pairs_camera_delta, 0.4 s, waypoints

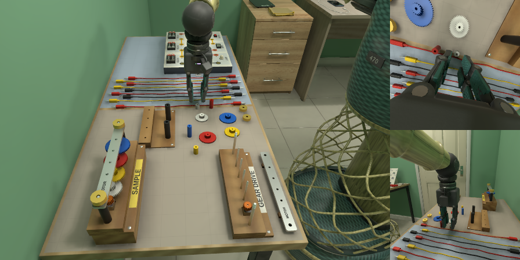R 7 -117 834, -1 76 65, -100 2 -4, 25. Camera 499, 1 -76 -65

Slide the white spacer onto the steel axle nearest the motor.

position x=+0 y=+19 z=+14
